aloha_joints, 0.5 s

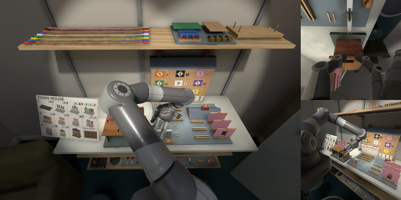R joints -29 66 -70 116 47 120 75, 527 -44 156, 13 58 -81, -96 29 6, 23, tips 0 -24 176, 30 124 157, 0 22 178, -30 124 157. Torso joints 777. Base. Camera 18 133 890, 68 -21 -70, -30 -96 0
[-0.498, 1.150, -1.229, 2.031, 0.829, 2.086, 1.303, 0.15, 0.000, -0.024, 0.176, 0.030, 0.124, 0.157, 0.000, 0.022, 0.178, -0.030, 0.124, 0.157, 0.777, 0.000, 0.000, 0.000]

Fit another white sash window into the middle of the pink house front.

[-0.351, 1.253, -1.134, 1.962, 0.876, 2.055, 1.230, 0.16, 0.000, -0.025, 0.175, 0.030, 0.124, 0.158, 0.000, 0.023, 0.178, -0.030, 0.124, 0.157, 0.778, 0.000, 0.000, 0.000]
